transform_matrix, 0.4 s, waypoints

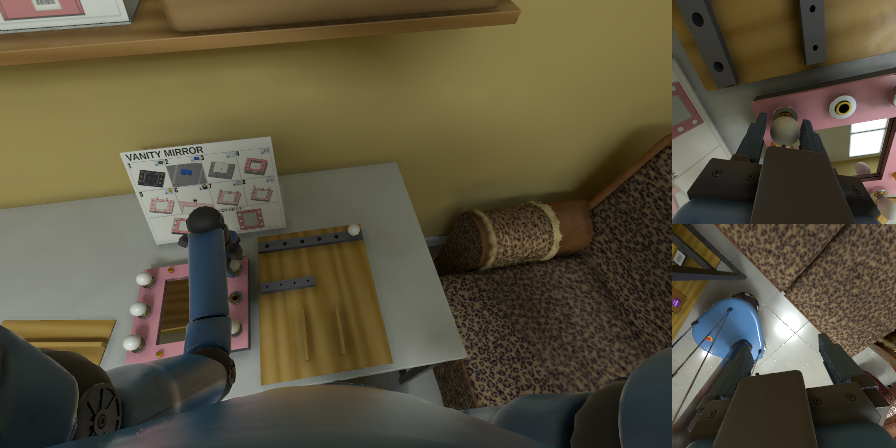R 32 -511 117, 0 0 -100, -40 -92 0, 94. L 468 315 75, 0 0 -100, -98 19 0, 47. Base. Camera 100 3 884, 54 3 -84, 5 -100 0
right matrix: 0.917 -0.400 -0.002 0.032 -0.400 -0.917 0.002 -0.511 -0.003 -0.001 -1.000 0.117; gripper: 0.094
left matrix: -0.188 -0.982 0.000 0.468 -0.982 0.188 0.000 0.315 0.000 0.000 -1.000 0.075; gripper: 0.047
base: 0.000 0.000 0.000

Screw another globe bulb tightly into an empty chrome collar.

right matrix: 0.917 -0.400 -0.002 0.031 -0.400 -0.917 0.002 -0.511 -0.003 -0.001 -1.000 0.117
left matrix: 0.602 -0.799 0.001 0.467 -0.799 -0.602 0.001 0.315 0.000 -0.001 -1.000 0.075
